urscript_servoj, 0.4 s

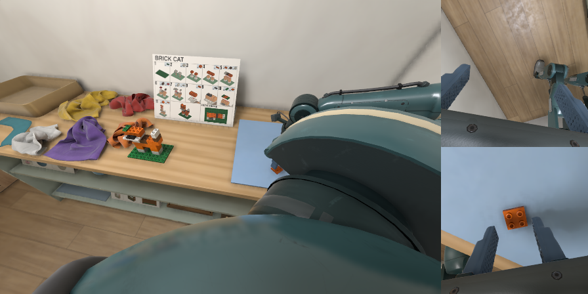R joints 69 125 -90 142 84 -70 28, 173 -427 56, 0 0 -100, -17 -98 0, 45. L joints 19 103 -6 108 106 -99 16, 336 469 225, 0 0 -100, 0 -100 0, 110. Torso joints 355. Base. Head -44 46. Camera 87 -56 464, 50 -48 -72, -69 -72 0
servoj([1.1984, 2.1817, -1.5644, 2.4735, 1.4641, -1.2200, 0.4852]) # right
rq_move(150) # right
servoj([0.3349, 1.8029, -0.1081, 1.8776, 1.8535, -1.7229, 0.2760]) # left
rq_move(0) # left
set_torso([0.355])
set_base([0.000, 0.000, 0.0000])
set_head([-0.7666, 0.8064])

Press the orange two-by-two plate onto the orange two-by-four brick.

servoj([1.1803, 2.1615, -1.6106, 2.4618, 1.4167, -1.1761, 0.5013]) # right
rq_move(149) # right
set_base([0.000, 0.000, -0.0002])
set_head([-0.7646, 0.8058])
